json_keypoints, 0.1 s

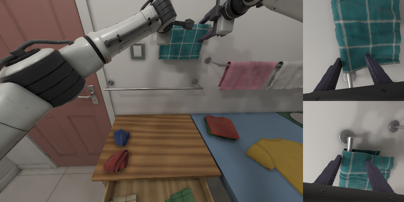R 767 -247 1386, 94 11 -31, -31 -1 -95, 64. L 769 -66 1383, 98 -14 -11, -11 -1 -99, 63. Base. Head 0 32. Camera 160 0 1358, 85 0 -53, 0 -100 0
{"right": {"points": [653.6, -260.5, 1423.9, 780.0, -247.1, 1426.4, 753.6, -247.5, 1346.4]}, "left": {"points": [651.0, -48.6, 1396.1, 764.4, -66.1, 1341.8, 773.7, -65.4, 1424.0]}, "base": [0.0, 0.0, 0.000], "head": [0.000, 0.558]}

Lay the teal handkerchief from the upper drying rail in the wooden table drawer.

{"right": {"points": [657.0, -260.5, 1428.2, 783.1, -247.4, 1429.6, 757.5, -247.8, 1352.0]}, "left": {"points": [651.8, -50.2, 1402.1, 765.4, -67.5, 1349.1, 774.3, -67.0, 1428.8]}, "head": [0.000, 0.560]}
